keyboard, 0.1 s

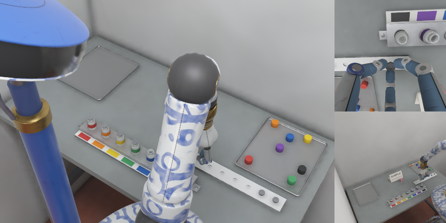R 92 1038 808, 1 100 -1, -39 1 92, 14, tips 0 -15 146, 14 8 146, -12 7 146. Base. Camera 1134, 0 72 69, 100 0 0

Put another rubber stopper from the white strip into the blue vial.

> a21 w7 x14
